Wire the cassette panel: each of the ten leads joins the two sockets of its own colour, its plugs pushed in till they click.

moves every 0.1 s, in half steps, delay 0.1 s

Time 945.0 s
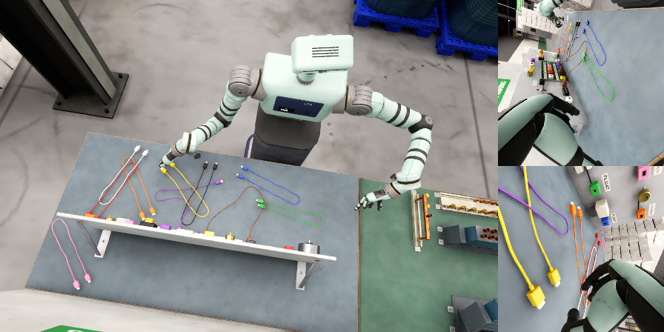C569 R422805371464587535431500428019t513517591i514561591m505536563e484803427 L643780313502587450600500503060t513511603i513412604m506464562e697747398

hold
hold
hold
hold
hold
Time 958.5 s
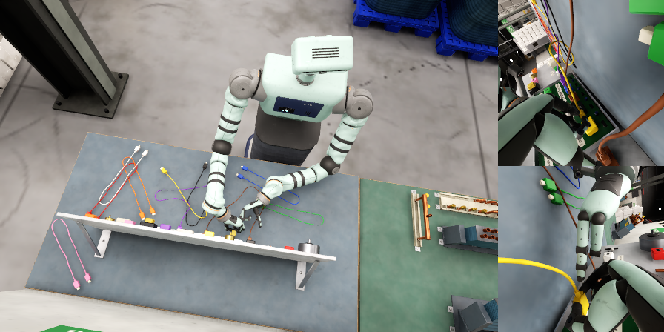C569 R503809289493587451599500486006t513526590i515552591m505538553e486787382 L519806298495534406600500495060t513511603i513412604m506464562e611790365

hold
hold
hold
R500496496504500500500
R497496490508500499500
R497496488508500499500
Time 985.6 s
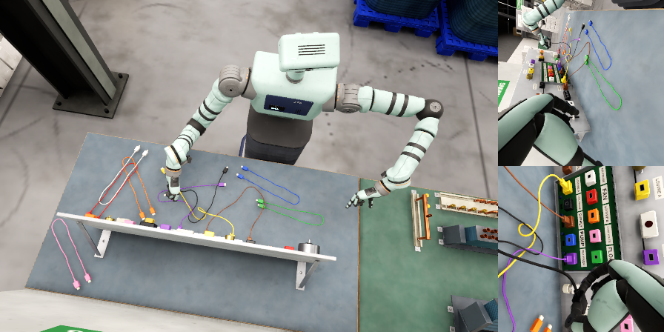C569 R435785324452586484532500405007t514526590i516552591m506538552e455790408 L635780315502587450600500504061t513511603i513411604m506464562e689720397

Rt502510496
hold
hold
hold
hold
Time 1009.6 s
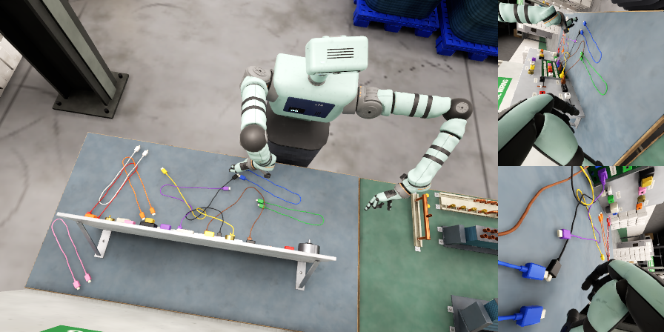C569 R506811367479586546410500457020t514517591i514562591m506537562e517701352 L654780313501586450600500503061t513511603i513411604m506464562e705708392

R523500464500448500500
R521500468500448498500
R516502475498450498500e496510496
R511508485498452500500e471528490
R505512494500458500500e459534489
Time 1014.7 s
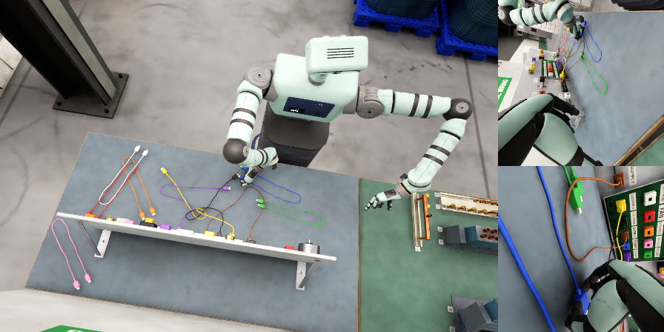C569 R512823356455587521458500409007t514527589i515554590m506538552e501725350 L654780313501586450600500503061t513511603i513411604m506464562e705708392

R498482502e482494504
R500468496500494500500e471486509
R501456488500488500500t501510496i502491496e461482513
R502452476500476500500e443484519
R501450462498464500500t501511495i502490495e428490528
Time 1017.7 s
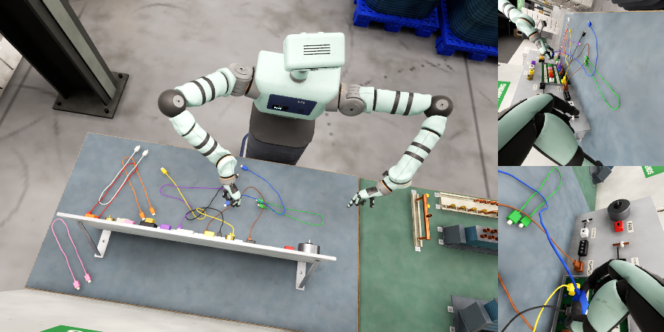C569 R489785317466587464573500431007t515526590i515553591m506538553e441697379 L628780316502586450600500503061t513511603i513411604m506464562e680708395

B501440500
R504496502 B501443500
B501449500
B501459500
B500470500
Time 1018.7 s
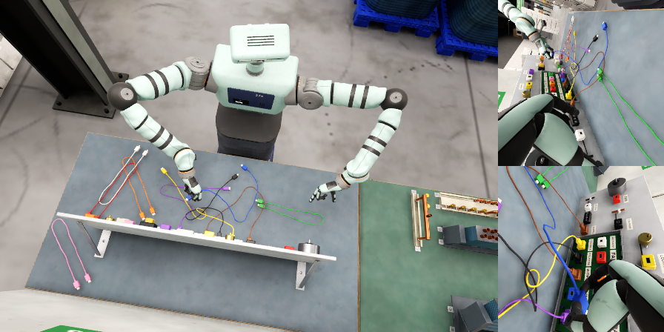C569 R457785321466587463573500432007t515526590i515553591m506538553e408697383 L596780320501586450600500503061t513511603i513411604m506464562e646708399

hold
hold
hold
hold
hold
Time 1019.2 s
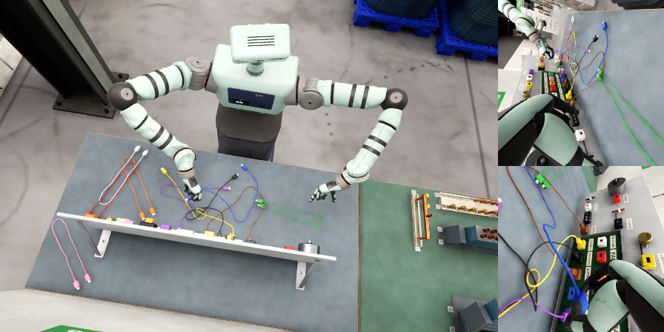C569 R456785321466587464573500432007t515526590i515553591m506538553e408697383 L595780320502586450600500503061t513511603i513411604m506464562e646708399

R502504498500494500500 L486500503498500500500
R501516490500486500500 L466502503494500501500
R502530480500476500500 L440508499490502499500
R505542469500466500500 L414516499488502499500
R509552461500458500500t500511495i502489494 L393518497486502499500
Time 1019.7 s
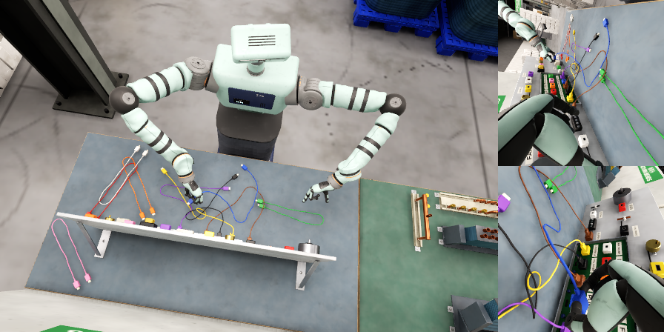C569 R458790317471587459582500442007t515526590i515553591m506538553e408700381 L585782320501584445600500502061t513511603i513411604m506464562e647714397

R509556459500454498500t501513494i503487493 L383518498482502500500
R507554459498454498500t501515493i503486492 L381518496480502500500
R507550459498458500500t502517491i503484490 L383516496480502502500
R503538460500468500500t503519489i501483488 L383516496480500502500
R501524462500480500500t503521488i502481487 L383520498482500500500
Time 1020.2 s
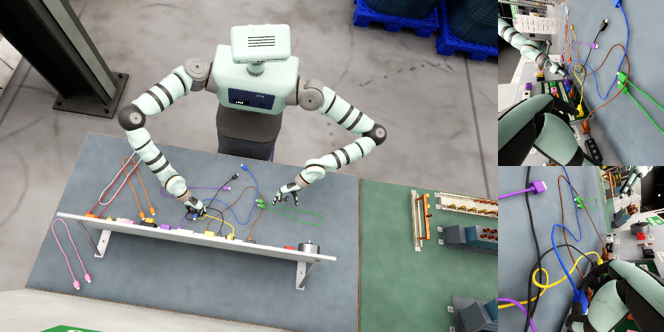C569 R461807304491587451598500482006t514526590i515553591m506538553e412718373 L550788317500572431600500500061t513511603i513411604m506464562e638749378

R499512464498490500500 L383522498482502500500
R495504468t503521487 L383520496482502500500
R496498478 L383522498482502500500
R499496486t503518490i503484490 L383522498482502502500
Rt502514493i502487493m500500499 L383524498482502502500
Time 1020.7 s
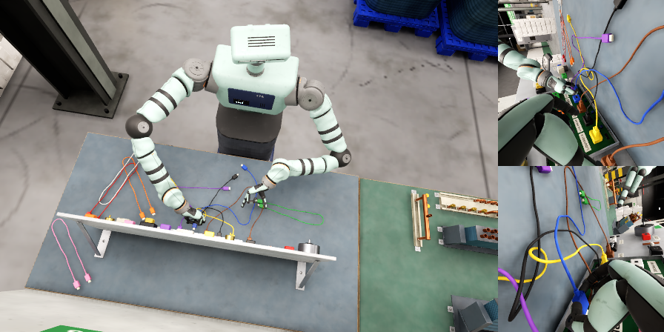C569 R460809296493587450599500486006t514526591i515553591m506538553e415722369 L520793315499561421600500498061t513511603i513411604m506464562e616772369

Rt502510495i502491495 L385524496482502500500
Ri502491495 L387526496482502500500
L391526493482502500500
L406526486482502500500
L424526476482502500500
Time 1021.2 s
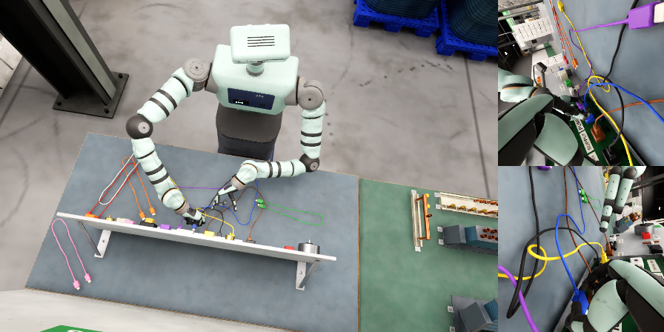C569 R460809295493586450599500486006t514526590i516553591m506538552e416722369 L488799312497547412600500497061t513511603i513411604m506464562e586785366

L447526468484502499500
L469524465486502501500
L483518471490502501500
L494514482494500499500
L501506492
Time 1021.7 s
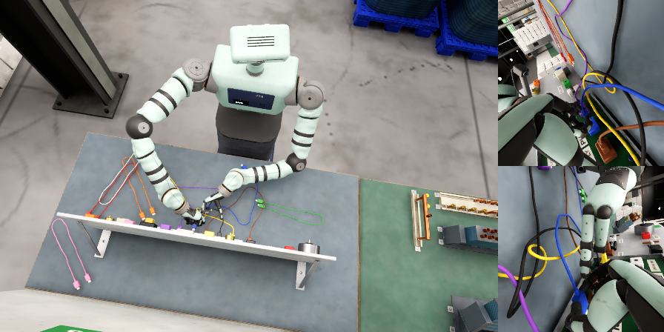C569 R460809295493586450599500486006t514526590i515553591m506538552e416722369 L476805304495535406600500495061t513511603i513411604m506464562e571786366

hold
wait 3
L502498502
L502498500
R504496502 L504498500
hold
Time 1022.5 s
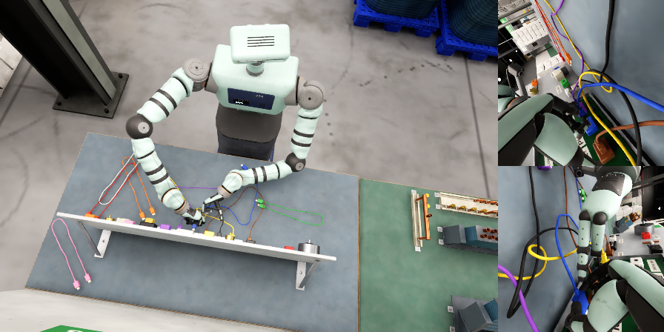C569 R460809295493586450599500486006t514526590i515553591m506538552e416722369 L476805303496534406600500495061t513511603i513411604m506464562e570786366

hold
hold
R500494496506498499500
R497494490512498499500
R495494488512500499500
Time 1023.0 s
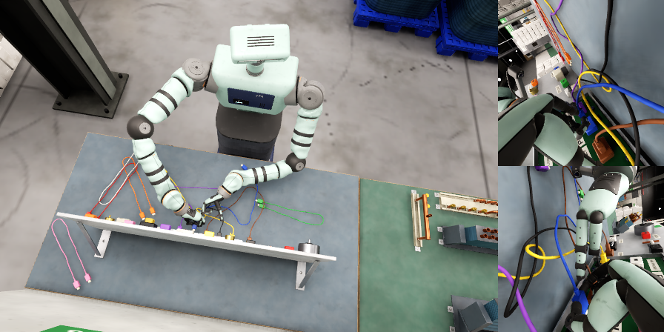C569 R460809295494588453599500487006t514526590i515553591m506538552e417722368 L476806303496534406600500495061t513511603i513411604m506464562e570786366

R497494488510500499500
R497494490
R499496492
R499496492
R499496494
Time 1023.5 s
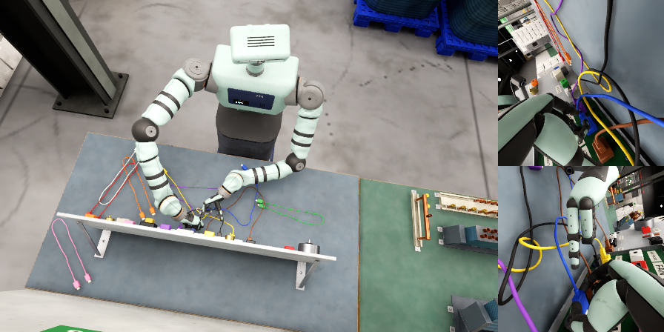C569 R459808291494591458599500487006t515526590i515553591m506538552e422722365 L476806303496534406600500495061t513511603i513411604m506464562e570786366

hold
R502498498t501512495i502489494m500500501
Rt501514493i502487492
Rt501517492i502485491
Rt501520489i503483489 L500498498
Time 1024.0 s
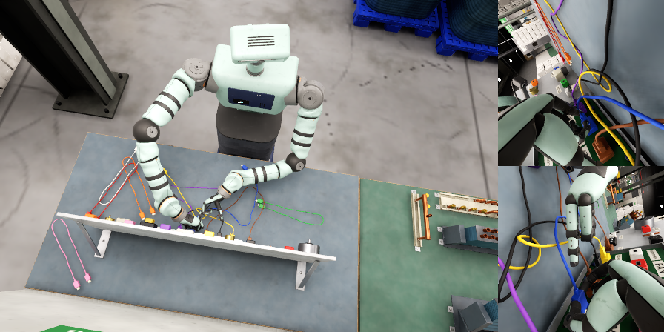C569 R459808291494591458599500487007t516526590i515553591m506538552e423722365 L476806303496534406600500495061t513511603i513411604m506464562e570786366

Rt502522487i504481487 L497500490
L492502481
L490504475
L488504475
R500498500496498502500 L490502481
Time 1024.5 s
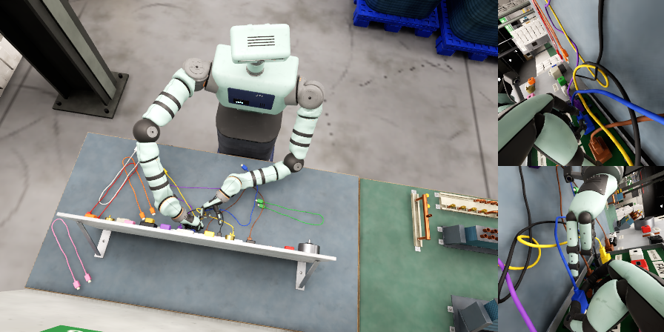C569 R459808291494591458599500487006t516526591i515552591m506538553e423722365 L474807299496534406600500495061t513511603i513411604m506464562e568784365

R498498500492494503500 L495500488
L497500490
R500498498 L499498488
L501496488
L503496486i500499499
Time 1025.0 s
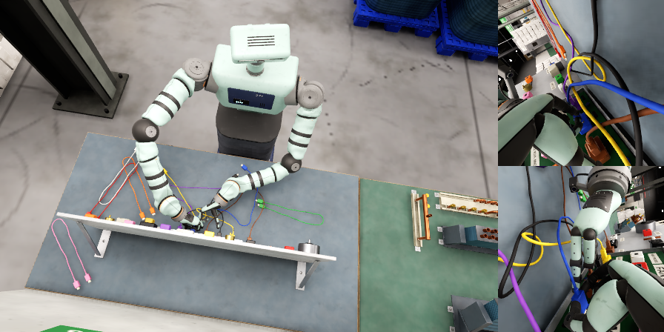C569 R459809291495589455600501490006t516526591i515552591m506538553e422723365 L473808295495534406600500495060t513511603i513412604m506464562e565782363

R502498496 L504498482
L504500478
R499498494 L504500476500496500500i497499499
L506500473
Li496500500
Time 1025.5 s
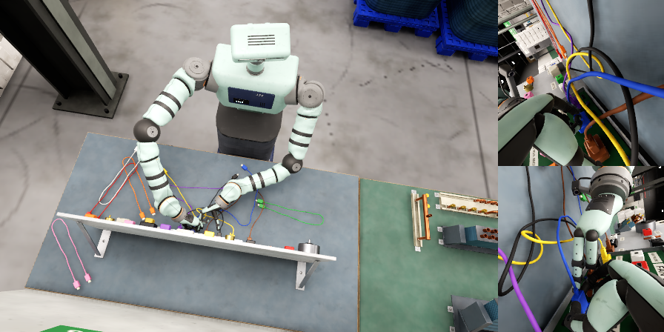C569 R458808290494589455599501490006t515527591i515553591m506538553e422724365 L473807293492535406600500492062t513511603i515409603m506464562e565780361

hold
Li496503501
Li496505501
Li495507502
hold
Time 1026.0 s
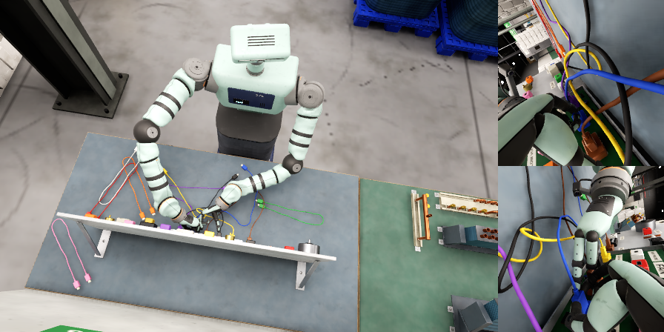C569 R458809289494589455599501490006t515527591i515553591m506538553e422724365 L473808292492535407600500492062t513511603i514408603m506464562e565780361

Rt501517490i503485490 L503496490i495507502
R502496504t500506497i501494497 L508494505i495507502
R502496502t500499500i499500500 L514490527i495508502
Rt500498500i499501500 L522484548
R502494504t500498500i500502500 L528478564500500500500t500494501i501504501
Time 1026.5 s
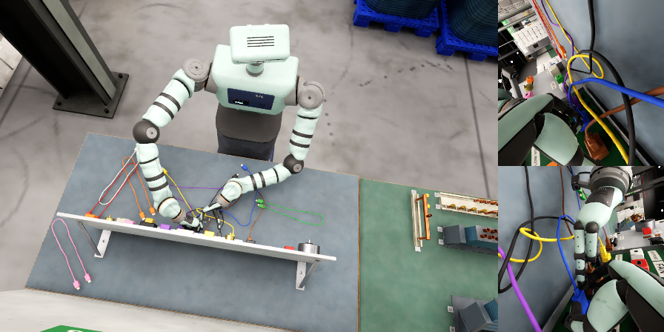C569 R458809289495589455599501490007t515526591i515553591m506538553e422724365 L475807296494535406600500494057t513509604i509415605m506464562e567782363

R503492510t500497500i500503500 L530478568502510500500t500491498i503505498e556506501
R504490520 L532484566506522499500t500486493i503510491
R505482530t499492500i499507500m500499503 L535492559510536499500t500487487i502511486
R499470538t498488500i498512500m500500505 L537498555514546497500t500489488i501509488
R486462551498502500500t498484504i498516505m500500505 L537502553516550495500t500489493i501509494
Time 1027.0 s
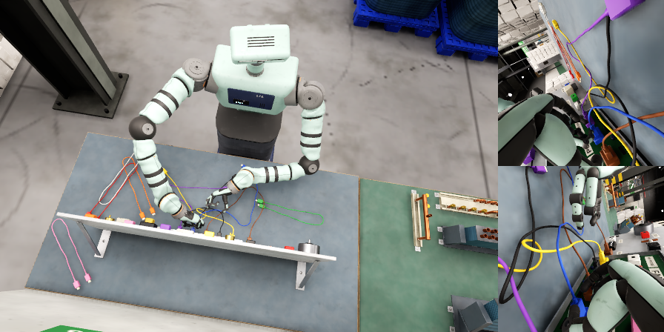C569 R459806294494589455599501490016t514519591i514559591m506538554e420720367 L482804313476540411596500474034t513493595i513430595m506464562e584781362

R471458559498504500500t499484509i499518512m500500505 L536502551515552493500t500495499i500501499
R452458568500506500500t500485512i500518512m500499504 L536502549515554491500t500494498i501507498m500500499
R436460576500508500500t501483508i500513507m500499504 L536502547515554491500t500499499i500502500m500499500
R428462578498510500500i501509501 L536502545513554489500t500498499i500503500
R426464579498510500500t499493500 L536502545511552487500t501490497i502510497m500500498
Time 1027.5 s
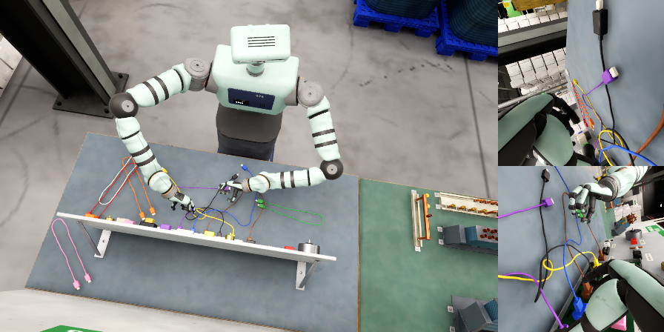C569 R446795311491588453599501484055t513494604i513587604m506537561e405708381 L491805328441553438572500431022t513484590i514437591m506463562e598753348

R425464581500510498500t499497500 L536502545511552485500t500498500i500501500m500500501
R425464581500508500500 L536502545511554485500t501495499i501507498m500500499
R425462581500508500500 L534502545509554483500t500504501i499496502m500500501
R428462578498510500500e467492611 L534502545507554483500t500503501
R434466574498510500500e470510615 L534504545505554484500
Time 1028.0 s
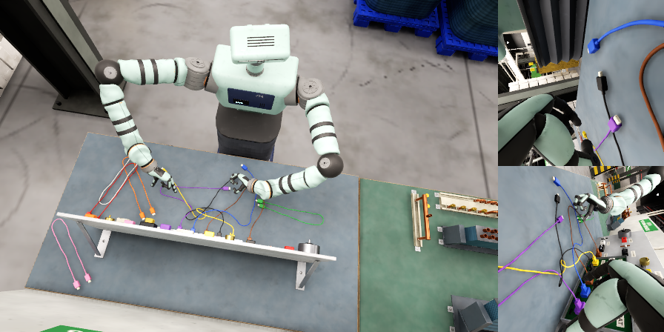C569 R423785335487587452597500474061t513489603i513589604m506537562e390699415 L500807344427566481526500403017t514481590i514440591m506463562e584723340

R440470567500508500500e479524606 L532504547502552482500
R456478550502506502500 L532502547500552482500
R472488530502504502500 L532502547498554482500
R487492515 L530502546496554482500
L530504546497554484500e443484509
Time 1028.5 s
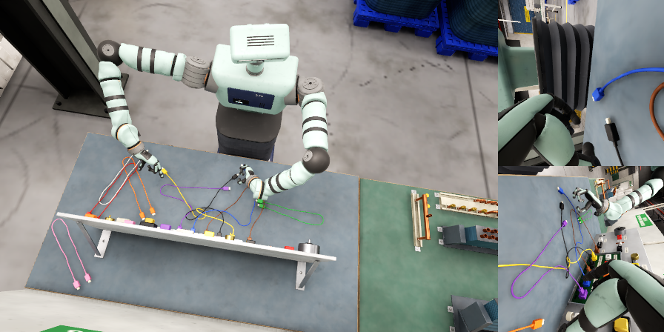C569 R413780346485586452595500469061t513489603i513589604m506537562e386705434 L507809356436576512481499402019t513482590i514439592m506463562e572716340

L530504546495554484500e447492509
L528506542493552485500
L519510535493548487500
L512510523493542489500
L507510511493530491500
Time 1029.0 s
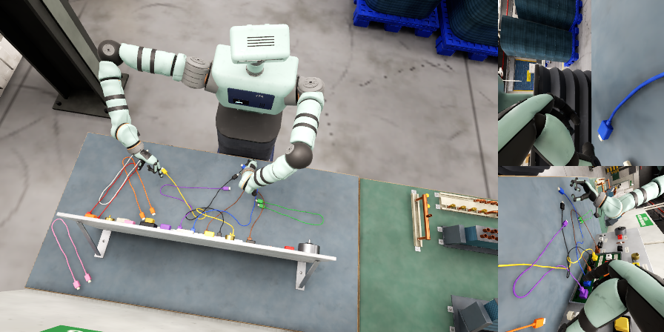C569 R413780346485587452595500469061t513489603i513589604m506537562e386706435 L514812368458584533438500422019t513482590i514439592m506463562e556712343

R502494502 L503506506496520494500
L502502502498510498500e490506503
hold
hold
hold
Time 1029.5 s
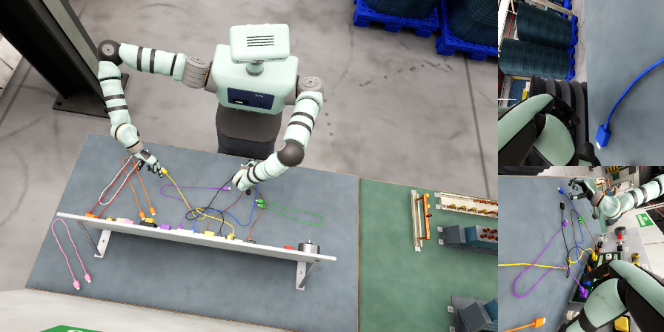C569 R412780346485587452595500469061t513489603i513589604m506537562e386705434 L515814369465587536428500431019t513482590i514439592m506463562e549713345

hold
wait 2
R504494504
hold
R502494504
hold
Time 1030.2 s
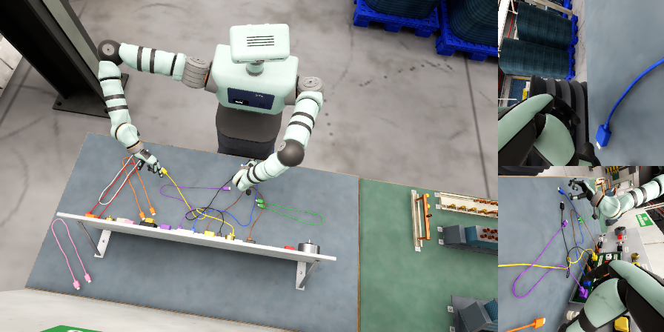C569 R413780346485587453595500469061t513489603i513589604m506537562e386705435 L515814369465587536428500430019t513482590i514439592m506463562e549713345

hold
L502508504504494498500t500498500i500502500
L501520506507486493500t501491498i502509497m500500499e511538491
L501532506507484491500t500497499i500503499m499500500e515554489
L502536504507486493500t501490497i501509497m500500499
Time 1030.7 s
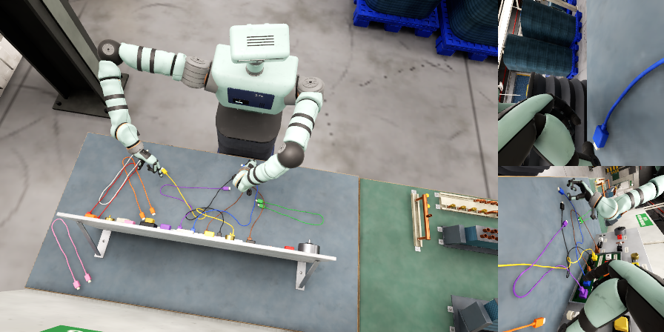C569 R412780346485587452595500469061t513489603i513589604m506537562e386705435 L515816369466586537432504427015t514480590i514442591m506463562e550717344

L502528504t500502501i499497502m500500501
L502518504
L502508502500498500500t500506502i499495502
Lt500503501
Lt501497501i501505500
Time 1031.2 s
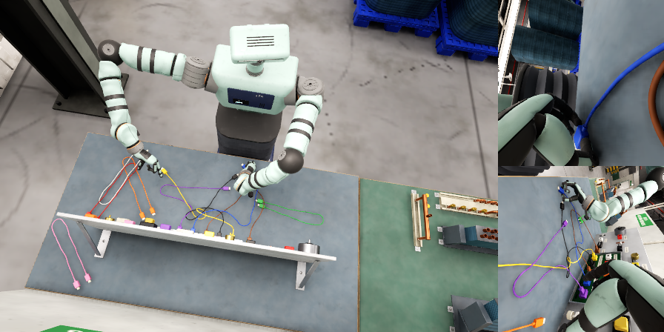C569 R412780346485587452595500469061t513489603i513589604m506537562e386706435 L515823370466586538437509423012t514477590i514442592m505463562e552725343

Lt501497501
Li501505500
Lt501497501i500505500
Lt501498500i500505500
Lt501499499i500504498
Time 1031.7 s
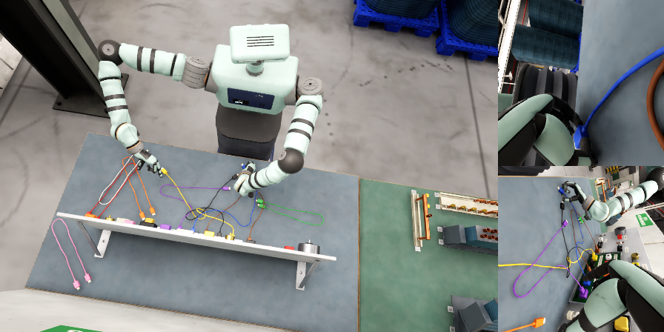C569 R412780346485587453595500469061t513489603i513589604m506537562e386706435 L514823369466586538438509422008t513475590i515447592m505463562e552725343

Lt502490495i502511493m500500498
Lt503482490i504517487m500500497
Lt503480490i504519487
Lt504478489i505521486m500500497
hold
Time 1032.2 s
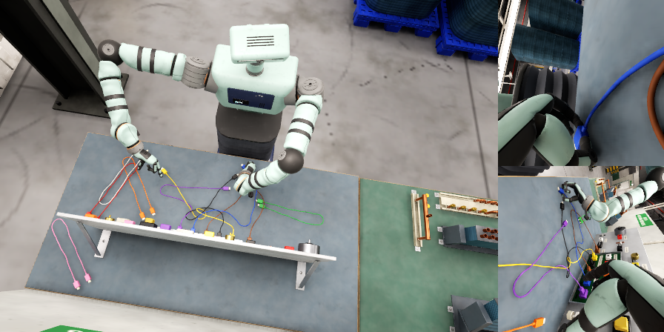C569 R412780346485587452595500469061t513489603i513589604m506537562e386706435 L514823370466586538437509423006t514475590i515448592m505463560e552725343

Lt503479488m500500497
Li505521485
hold
Li505521484m500500498
L502496504
L502488504
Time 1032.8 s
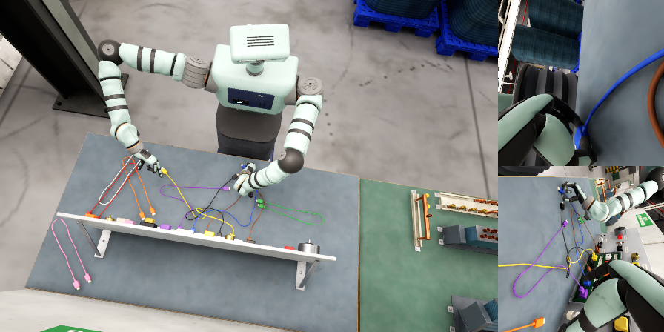C569 R412780346485587453595500469061t513489603i513589604m506537562e386706435 L515823370466586538437509423006t514474590i515448592m505463556e552725343

L500476498500498500500t503480489i505520486m500500498
L497462492498494500500t502485492i504517489m500500498
L496454480498484500500t501489495i503513493m500500498
L491452465500470502500t500490495i502511493m500499498
L486454451498460502500m500499499
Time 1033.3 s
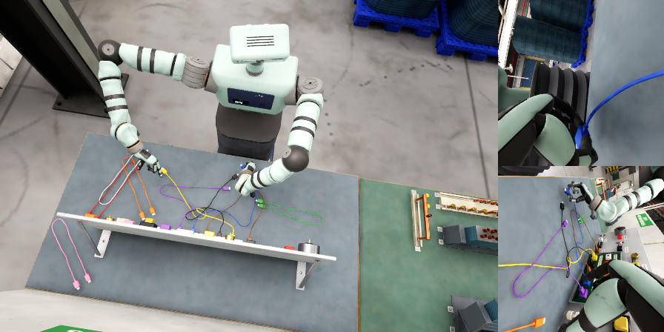C569 R412780346485587452595500469061t513489603i513589604m506537562e386706435 L513814366463586533445508417006t515474590i518449593m505463553e555719342

L485458441498454502500
L483460437498450502500t501490496
L481460437496448500500
L481458437496448500500e532476501
L481458437496448502500i502511494e528478502
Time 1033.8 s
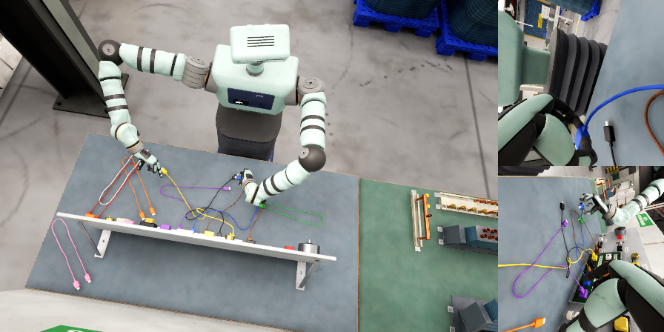C569 R413780346485587452595500469061t513489603i513589604m506537562e386706435 L508803348451587511488506401007t514475590i515449592m505462552e567712341

L481460437496448502500t501488494i503513492
L481460437498448500500t501485493i503515491
L479458438496448500500t502483491i504517489
L479458438496448500500t502481490i504518487
L479460442496450498500t503479488i504520485
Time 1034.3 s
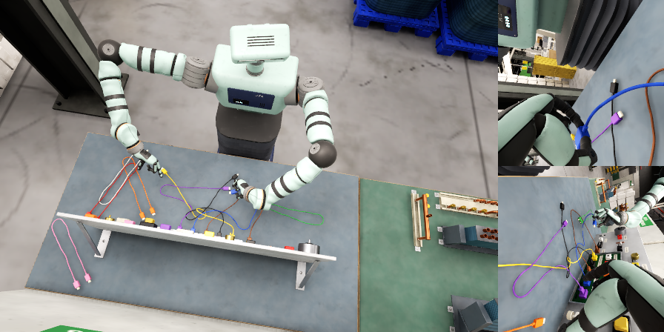C569 R413780346485587453595500469061t513489603i513589604m506537562e386705435 L502793329453587483538503407007t514475590i515449592m505462552e574706342

L481464447496456498500i505521485
L486470457498464500500t503478487
L491478471498476500500t502480488i504520486
L495486484498486500500t502482490i504518488
Lt501486493i503514491
